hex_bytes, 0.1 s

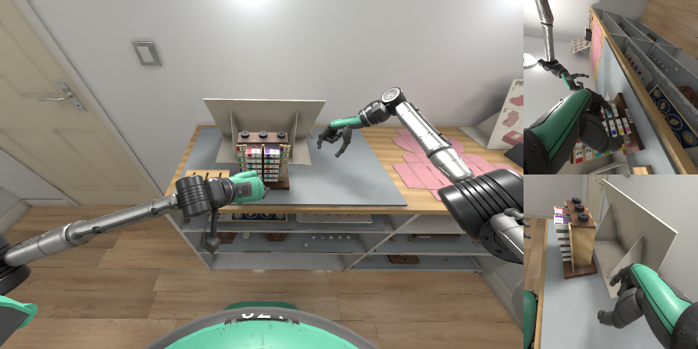R 241 400 490, -23 94 -26, -76 -1 65, 35, tips 15 12 124, 15 81 125, 7 44 74, -10 40 66, -21 39 60. L -35 419 317, -8 75 65, -99 1 -13, 32, tips 16 -13 124, 16 -78 125, 6 -44 73, -10 -40 65, -21 -39 59. Base. Head 0 45. Camera 543, 0 74 68, 100 0 0

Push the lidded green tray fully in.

800800800800800800A1D8008008008008008008008008008008008008008008007B378786B86C70884A9B9800800800800800800800800800800800800800800800800800800800800
